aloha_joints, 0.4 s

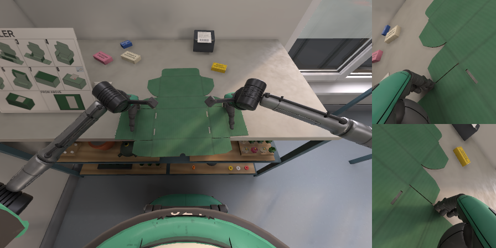R joints 55 53 -68 119 31 -80 60, 470 -176 800, -10 -13 -99, 99 1 -10, 96, tips 15 -12 123, 22 106 124, 4 102 126, -13 107 122, -28 104 102. L joints 24 41 -32 121 17 -89 41, 463 208 799, -10 15 -98, -99 -5 10, 96, tips 15 12 123, 21 -103 125, 4 -104 126, -13 -107 122, -28 -104 102. Torso joints 230. Base. Head 0 50. Camera 135 0 1267, 53 0 -85, 0 -100 0
[0.414, 0.717, -0.558, 2.105, 0.300, -1.554, 0.709, 1.00, 0.015, 0.012, 0.123, 0.021, -0.103, 0.125, 0.004, -0.104, 0.126, -0.013, -0.107, 0.122, -0.028, -0.104, 0.102, 0.967, 0.930, -1.192, 2.069, 0.550, -1.393, 1.046, 1.00, 0.015, -0.012, 0.123, 0.022, 0.106, 0.124, 0.004, 0.102, 0.126, -0.013, 0.107, 0.122, -0.028, 0.104, 0.102, 0.230, 0.000, 0.000, 0.000, -0.002, 0.871]

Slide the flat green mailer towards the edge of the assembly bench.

[0.375, 0.730, -0.567, 2.166, 0.294, -1.576, 0.725, 1.00, 0.015, 0.012, 0.123, 0.022, -0.108, 0.123, 0.004, -0.103, 0.126, -0.013, -0.107, 0.122, -0.028, -0.104, 0.102, 0.928, 1.001, -1.188, 2.166, 0.539, -1.410, 1.089, 1.00, 0.015, -0.012, 0.123, 0.021, 0.106, 0.124, 0.004, 0.105, 0.126, -0.013, 0.107, 0.122, -0.028, 0.104, 0.102, 0.230, 0.000, 0.000, 0.000, -0.001, 0.870]
